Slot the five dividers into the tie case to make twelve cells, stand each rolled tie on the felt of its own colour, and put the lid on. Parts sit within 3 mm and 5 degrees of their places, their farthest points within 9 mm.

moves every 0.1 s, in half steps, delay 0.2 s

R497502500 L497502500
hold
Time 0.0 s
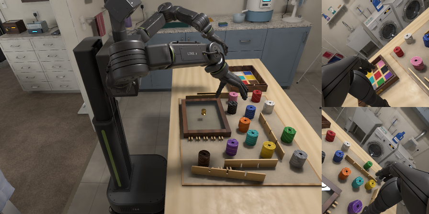C536 R560612418500600500600500497080t513490603i518589604m503590605r489590602l476588586e476553376 L571616530500600500400500503081t513510603i518411604m503410605r489410602l476412586e504570593

Li501500500r500509501l500502501
Lm501500500r500536496l502520506
Li502500500m502500500r502554473l505545497
R499500501 L499500501r502545457l506552473
Lr502521461l504534460
hold
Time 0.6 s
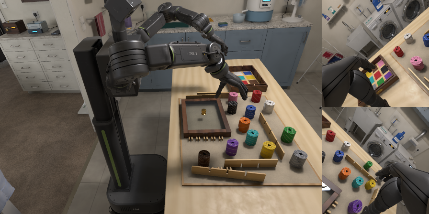C536 R560612418500600500600500497080t513490603i518589604m503590605r489590602l476588586e476554376 L571616530500600500400500503081t513510603i519411604m504410605r489446597l478434591e504570593

Ll500500488
Lr500500498l501500497
Lr500500498l501500498 B500500497
B499500489
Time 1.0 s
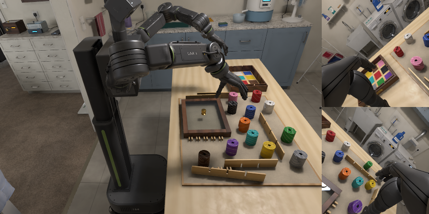C536 R560612418500600500600500497080t513490603i518589604m503590605r489590602l476588586e476553376 L571616530500600500400500503081t513511603i520411604m505410605r491467558l482468553e504570593

B498499478
Lr500499499 B497499466
Ll500499499 B496499455
B496499445
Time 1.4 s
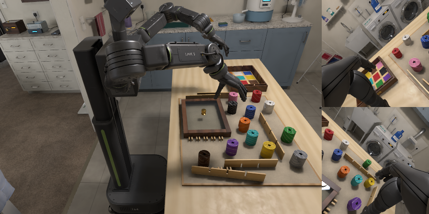C536 R556612413500600500600500493080t513490603i518589604m503590605r489590602l476588586e469553374 L573616525500600500400500507081t513511603i520411604m505410605r492467556l483468551e508570589

B495498436
B494498429
B493498423
B493499419
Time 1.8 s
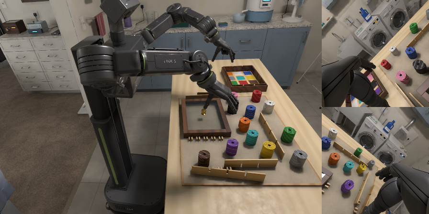C536 R541612394500600500597500477080t513490603i518589604m503590605r489590602l476588586e446553369 L575616502500600500403500523081t513511603i520411604m505410605r492466556l482467550e523570574

B493499417
B493498416
B493498417
B494498419
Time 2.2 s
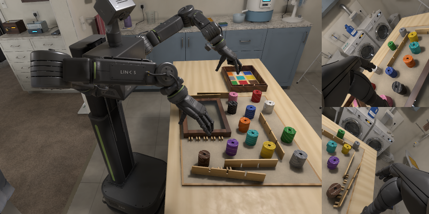C536 R514612372500600500590500456080t513490603i518589604m503590605r489590602l476588586e416553370 L571616469500600500410500544081t513511603i520411604m505410605r492466556l482467550e538570551

B494499424
B494498430
B494499437
B496499445
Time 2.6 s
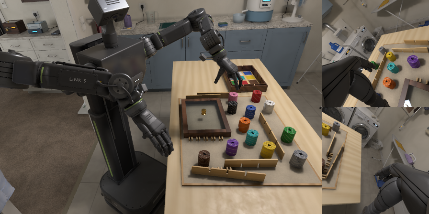C536 R486612358500600500579500439080t513490603i518589604m503590605r489590602l476588586e394553374 L562616441500600500421500561081t513511603i520411604m505410605r492466556l482467550e545570532

B497499455
B497499466
B498499478
B499500489
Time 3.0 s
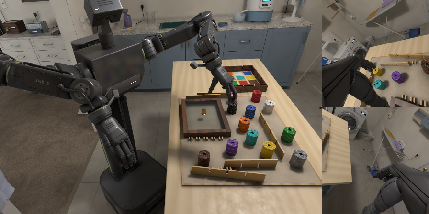C536 R463612351500600500568500427080t513490603i518589604m503590605r489590602l476588586e374553382 L551615421500600500432500573081t513511603i520411604m505410605r492466556l482467550e549570514

hold
hold
hold
hold
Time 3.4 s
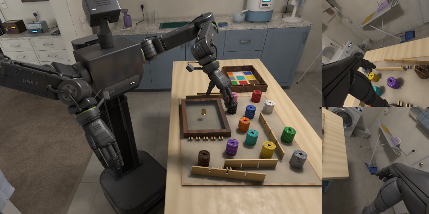C536 R457612350500600500565500424080t513490603i518589604m503590605r489590602l476588586e369553385 L548616417500600500435500576081t513511603i520411604m505410605r492466556l482467550e549570509

hold
L499510490500506500500t500499500i500502501m500501500
L499522476500514500500t500493502i500506502m500504501r500500499
L499540455500524500500t500498501i500505501m500502500r500500499
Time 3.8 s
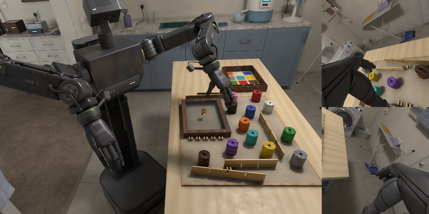C536 R457612350500600500565500424080t513490603i518589604m503590605r489590602l476588586e369553385 L548616417500600500435500576081t513511603i520411604m505410605r492466556l482467550e549570509

L500552435500534500500t500494501i500505500m500507500r500501500
L499564419500542500500t500495500m500509499r500500501
L499572411499546499500t500493500i500505499m500511499
L499576408497548500500t500492500i500505500m500506500
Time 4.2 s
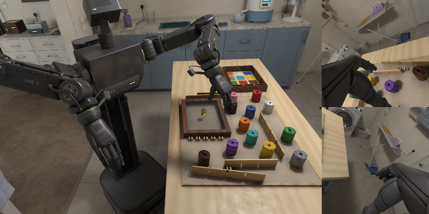C536 R457612350500600500565500424080t513490603i518589604m503590605r489590602l476588586e369553385 L548621410500600501445499584077t513506604i520418606m505416605r492467555l482467550e550573502

L499578405497550500500t500493499i500507500m500506500
L499580402497548500500t500494498i500506500m500505500e489550409
L499584400497548500500t500491499i500508500m500507500
L499590400497548500500t500489500i500511500m500511500
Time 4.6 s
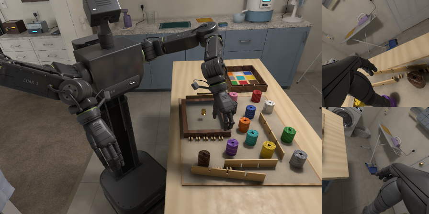C536 R457612350500600500565500424080t513490603i518589604m503590605r489590602l476588586e369553385 L548632396499600501467499595059t513496605i520424605m505426605r492466556l482467550e550580490

L499594402497548500500t500494500i500504500m500503500r500500499
L497592415497548500500t501485499i500508500m500507499r500500498l500500498
L500586432497548500500t500498500i500503500m500503500r500500499l500500501
L499574455496544498500t500495500i500509500m500509500l500500501
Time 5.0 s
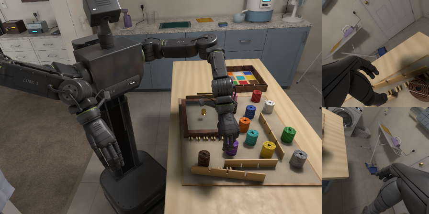C536 R457612350500600500565500424080t513490603i518589604m503590605r489590602l476588586e369553385 L548645381499600501492499600040t513486604i520433605m505434605r492466556l482467550e546591475

L499560476496538498500i500505500m500509501r500500501
L499540490i500505500m500504500
L499522499499514499500t500497500i500505500m500504500
Lt500497500
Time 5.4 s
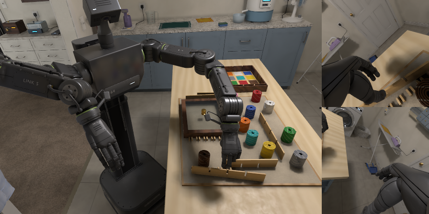C536 R457612350500600500565500424080t513490603i518589604m503590605r489590602l476588586e369553385 L548656373500600500515500599026t513480604i520441605m505443605r492466555l482467550e542602468

L499504501500502500500t500497500m500502500
Lt500494499i500503499m500503499r500500499l500500499
Lt501487497i499507498m500507498r500500498l500500498
L500502503t499500500i500501500m500501500r500499500l500501500
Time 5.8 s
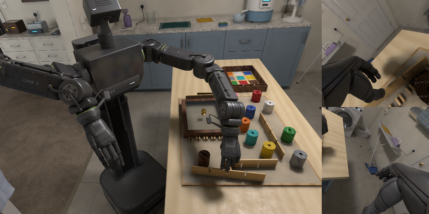C536 R457612350500600500565500424080t513490603i518589604m503590605r489590602l476588586e369553385 L548658373500600500518500598019t513477604i520446605m505445605r492466556l482467550e541603467

L501516504t499503501i500497501m500497501r500500501l500500501
L504532507t499506502
L504550507
L503560506t500498500i500503500m500503500
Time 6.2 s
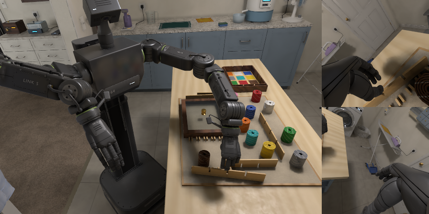C536 R457612350500600500565500424080t513490603i518589604m503590605r489590602l476588586e369553385 L548658373500600500518500598013t513473604i519448605m505448605r492466555l482467550e541603467

L501556504t500494500i500505500m500505500
L498544504i500505500m500505500e493518493
L500528503t500495500i500505500m500505500
Lt500495500i500505500m500505500
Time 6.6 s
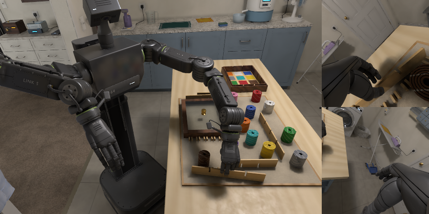C536 R457612350500600500565500424080t513490603i518589604m503590605r489590602l476588586e369553385 L549666373500600500518500598013t512474604i520448605m505448605r492466556l482467550e541608467

Lt500495500i500505500m500505500
Lt500495500i500506500m500505500
Lt500497499i500502499m500501499
Lt501492497i499504498m500503498r500500498l501500498
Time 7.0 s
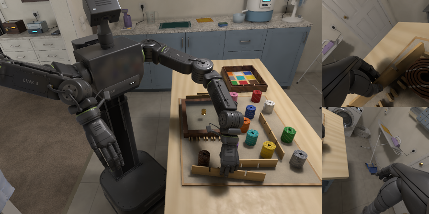C536 R457612350500600500565500424080t513490603i518589604m503590605r489590602l476588586e369553385 L549669374500600500518500598003t512469605i520453606m505453606r492466556l482467550e540609467

Lt502487495i498506497m500505497
Lt502487495i499504497r500500497
Li499504497l501500498
Lm499504498r500500498
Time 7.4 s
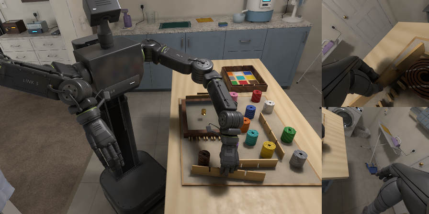C536 R457612350500600500565500424080t513490603i518589604m503590605r489590602l476588586e369553385 L549669373500600500518500598001t512468605i519455606m506455605r492466554l482467549e540609466

L498502504i499506497r500500498l500500498
hold
Lt501490496r500500498l500500498
hold
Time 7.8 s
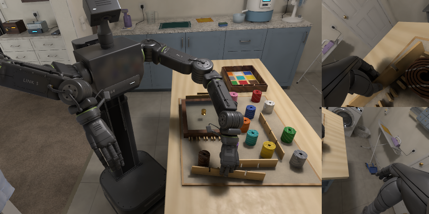C536 R457612350500600500565500424080t513490603i518589604m503590605r489590602l476588586e369553385 L549669374500600500518500598001t513467604i520454605m505454605r492467552l482467547e540609467

Lr500500498l500500498
hold
hold
L498492504r500499499l500499499
L498478504
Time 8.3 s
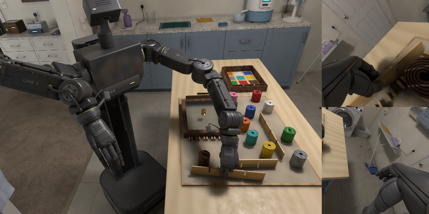C536 R457612350500600500565500424080t513490603i518589604m503590605r489590602l476588586e369553385 L549669374500600500518500598001t513467604i520454605m505454605r492467549l482467544e540609467

L500454503
L500430503
L499408501r499499499l500499499
L499400501
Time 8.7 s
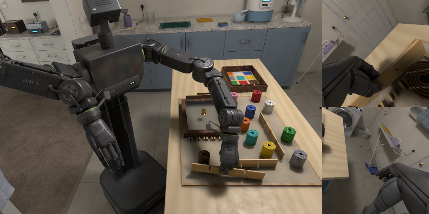C536 R457612350500600500565500424080t513490603i518589604m503590605r489590602l476588586e369553385 L549666374500600500518500598001t513467604i520454605m505454605r492466548l482466544e541607467

L499408501e507448505
L500428503e506456503
L500454503r500499499
hold
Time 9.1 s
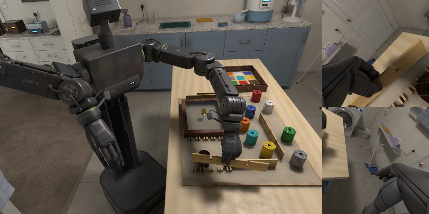C536 R457612350500600500565500424080t513490603i518589604m503590605r489590602l476588586e369553385 L549650374500600500518500598001t513467604i520454605m505454605r491465547l482465543e543599469

hold
hold
hold
L505500517500496500500
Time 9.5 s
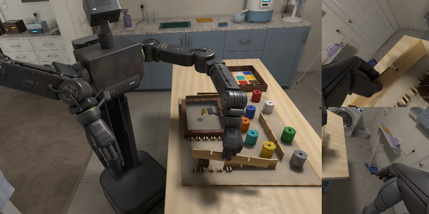C536 R457612350500600500565500424080t513490603i518589604m503590605r489590602l476588586e369553385 L549647374500600500518500598001t513467604i520454605m505454605r491464547l482465543e543597469

L513500534500492500500
L527500565500484500500
L541500591500478497500
L552500615500472497500
L559500631501468499500e542472628
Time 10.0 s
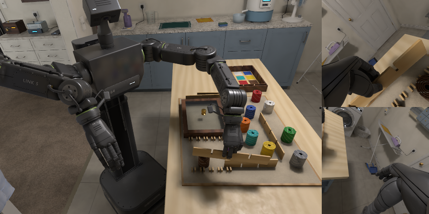C536 R457612350500600500565500424080t513490603i518589604m503590605r489590602l476588586e369553385 L550647377500600500515500599001t513467604i520454605m505454605r491464547l482465543e545596473

L563500641500464500500e535470637
L564500645500462500500
L564500648501462499500
L564502648501462499500
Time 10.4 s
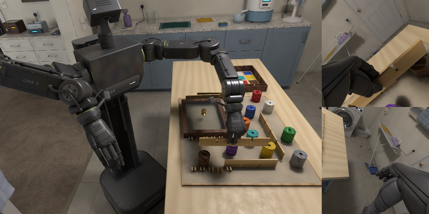C536 R457612350500600500565500424080t513490603i518589604m503590605r489590602l476588586e369554385 L560647398501600500497500600001t513467604i520454605m505454605r491464547l482465543e553591497

L564500648501462499500
L565502647503462500500
L565500647501464499500
L567500648501462499500
